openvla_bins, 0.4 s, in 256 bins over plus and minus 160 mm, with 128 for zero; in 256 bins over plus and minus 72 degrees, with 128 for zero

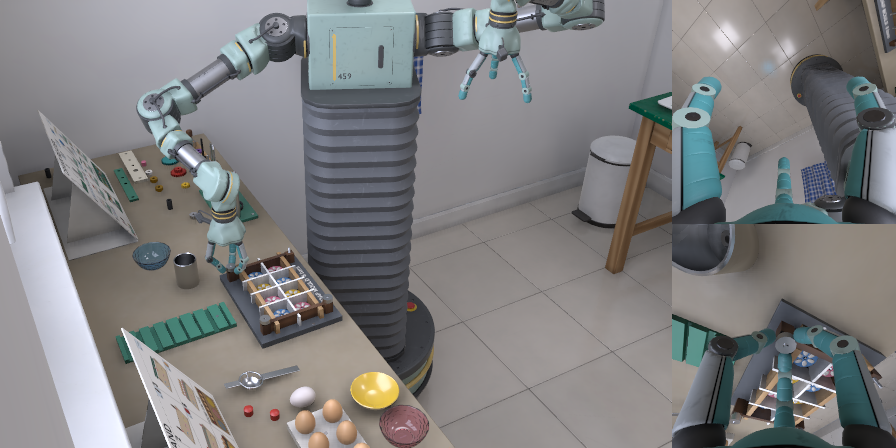R -269 107 1866, 1 83 56, 90 -25 35, 26, tips 0 -20 146, 19 10 146, -18 12 147. L 363 -312 1681, 1 82 57, -93 22 -30, 142, tips 0 82 147, 71 -41 147, -71 -41 147. Base. Camera 1200, -1 -83 -56

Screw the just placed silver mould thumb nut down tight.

128 127 129 128 133 132 34 128 131 128 126 127 128 129 127 128 128 128 128 128 128 128 255 128 128 128 128 128 128 128 128 128 128 128 128
